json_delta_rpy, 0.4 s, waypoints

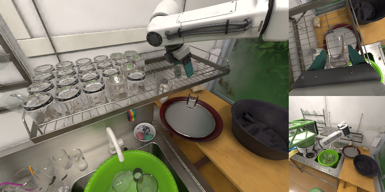R 954 -117 773, 8 -51 -86, -99 -14 -1, 70. Base. Head -15 38. Camera 526 173 1010, 76 -21 -62, -26 -97 0

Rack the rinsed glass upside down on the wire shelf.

{"arm": {"position": {"x": -1.0, "y": 4.1, "z": 1.9}, "rotation": {"roll": -15.3, "pitch": -1.4, "yaw": 0.1}}, "base": {"forward": 0.0, "left": 0.1, "turn_left": 0.0}}
